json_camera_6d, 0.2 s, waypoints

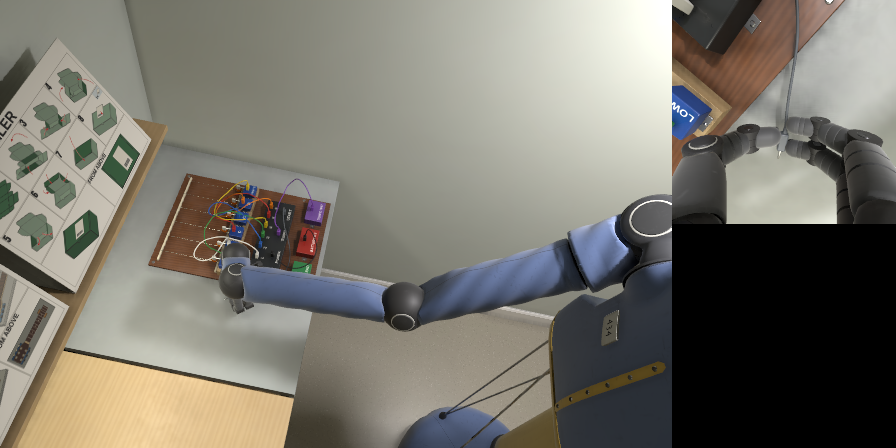R -311 224 1649, -17 52 84, 51 77 -38, 5, tips 0 -15 158, 15 12 160, -15 13 160. Base. Camera 1557, 12 -54 -83
{"arm": {"position": [-0.311, 0.224, 1.649], "rotation": [0.847, -0.361, 0.390, 0.505, 0.775, -0.380], "gripper": 0.005, "thumb": [0.000, -0.015, 0.158], "index": [0.015, 0.012, 0.160], "middle": [-0.015, 0.013, 0.160]}, "base": [0.000, 0.000, 0.000]}

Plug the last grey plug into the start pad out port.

{"arm": {"position": [-0.305, 0.221, 1.635], "rotation": [0.809, -0.364, 0.462, 0.509, 0.827, -0.239], "gripper": 0.000, "thumb": [0.000, -0.012, 0.156], "index": [0.015, 0.010, 0.159], "middle": [-0.015, 0.011, 0.158]}, "base": [0.000, 0.000, 0.000]}
